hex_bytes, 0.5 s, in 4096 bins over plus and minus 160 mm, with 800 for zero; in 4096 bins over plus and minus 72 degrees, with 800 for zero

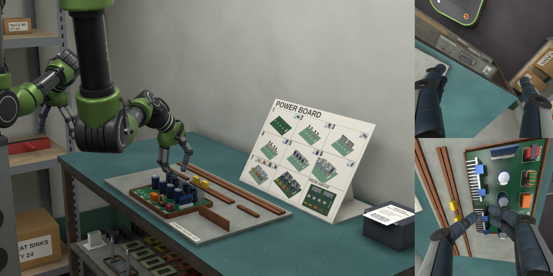R -89 553 1562, 14 99 10, -81 17 -56, 19, tips 0 -19 145, 12 17 147, -12 17 146. L -489 479 1733, 0 100 0, -89 0 45, 126, tips 0 75 145, 12 -74 147, -12 -74 147. Base. Camera 654, 0 28 96, 100 0 0

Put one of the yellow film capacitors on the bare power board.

7D64BC9FE800800800D9E8008008008008008008008008007FB801803800800800000800800800800800800800800800800800800
